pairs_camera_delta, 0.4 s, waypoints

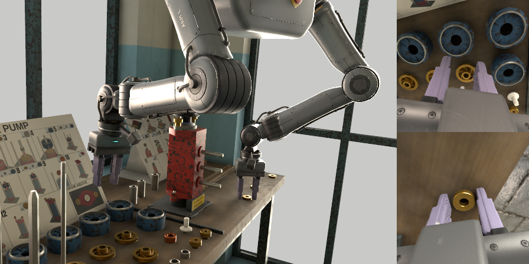R 164 214 1299, -7 98 18, 100 5 8, 40. L -237 122 981, -16 97 17, 75 0 66, 36. Base. Camera 452, 7 -98 -18

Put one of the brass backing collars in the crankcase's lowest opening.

R: position x=+1 y=+0 z=+0 rotation rx=+0.4 ry=+0.1 rz=-0.3 grip=-14 | L: position x=+0 y=+0 z=+0 | base forward=+0 left=+0 turn_left=+0.0
